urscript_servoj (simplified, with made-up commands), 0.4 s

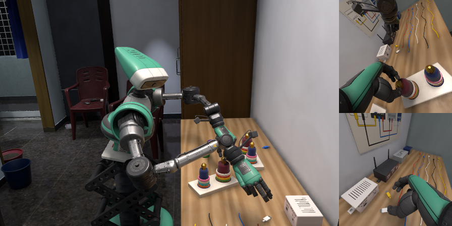R joints 42 69 -14 100 34 -83 101, 593 -520 141, 49 9 -87, 18 -98 0, 47, tips 15 16 125, 24 77 126, 6 78 125, -10 40 66, -22 39 59. L joints 108 -5 -88 76 77 -60 29, 492 -246 138, 0 0 -100, -56 83 0, 23, tips 15 -28 124, 24 -65 125, 6 -66 125, -10 -43 56, -22 -41 51. Torso joints 163. Base. Camera 313 -1359 742, -5 94 -33, 100 4 -4
right: servoj([0.7288, 1.2019, -0.2452, 1.7456, 0.5921, -1.4568, 1.7580])
right: rq_move(131)
right: set_thumb([0.015, 0.016, 0.125])
right: set_index([0.024, 0.077, 0.126])
right: set_middle([0.006, 0.078, 0.125])
right: set_ring([-0.010, 0.040, 0.066])
right: set_little([-0.022, 0.039, 0.059])
left: servoj([1.8769, -0.0840, -1.5295, 1.3200, 1.3414, -1.0428, 0.5029])
left: rq_move(195)
left: set_thumb([0.015, -0.028, 0.124])
left: set_index([0.024, -0.065, 0.125])
left: set_middle([0.006, -0.066, 0.125])
left: set_ring([-0.010, -0.043, 0.056])
left: set_little([-0.022, -0.041, 0.051])
set_torso([0.163])
set_base([0.000, 0.000, 0.0000])

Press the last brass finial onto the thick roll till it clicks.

right: set_little([-0.021, 0.039, 0.059])
left: servoj([1.8841, -0.0861, -1.5195, 1.3143, 1.3487, -1.0522, 0.4970])
left: rq_move(189)
left: set_thumb([0.015, -0.027, 0.124])
left: set_index([0.023, -0.067, 0.125])
left: set_middle([0.007, -0.066, 0.125])
left: set_ring([-0.010, -0.041, 0.063])
left: set_little([-0.022, -0.040, 0.058])
set_base([0.000, 0.000, 0.0002])
